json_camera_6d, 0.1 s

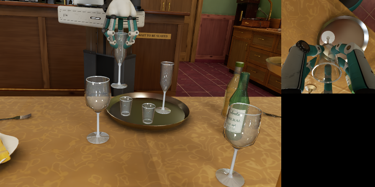R -72 -179 844, -6 94 33, 98 12 -16, 40, tips 0 -27 145, 24 -8 145, 16 22 145, -17 24 145, -28 -9 146. Camera 387, 6 -94 -34
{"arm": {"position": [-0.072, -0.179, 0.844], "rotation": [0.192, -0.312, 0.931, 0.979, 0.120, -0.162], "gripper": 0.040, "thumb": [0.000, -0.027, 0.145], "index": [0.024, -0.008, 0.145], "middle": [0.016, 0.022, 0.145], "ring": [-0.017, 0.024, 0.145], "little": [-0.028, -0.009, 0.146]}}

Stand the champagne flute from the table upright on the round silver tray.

{"arm": {"position": [-0.036, -0.180, 0.873], "rotation": [0.081, -0.332, 0.940, 0.995, 0.079, -0.058], "gripper": 0.025, "thumb": [0.000, -0.007, 0.134], "index": [-0.001, 0.004, 0.129], "middle": [-0.001, -0.003, 0.128], "ring": [-0.002, -0.002, 0.129], "little": [0.003, 0.001, 0.127]}}
